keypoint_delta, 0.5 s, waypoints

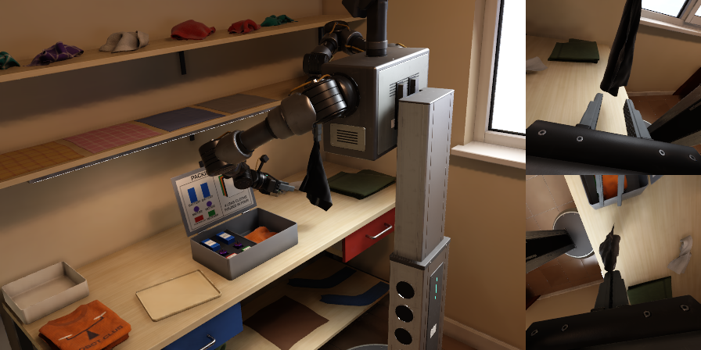R 171 588 1860, 0 100 0, -64 0 77, 2. L 46 755 1790, 81 42 41, 44 1 -90, 36. Base. Camera 1746, -3 36 93, 100 7 0

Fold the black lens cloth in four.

R501501501502499495496499502 L528492549492523456511524463 B500500500
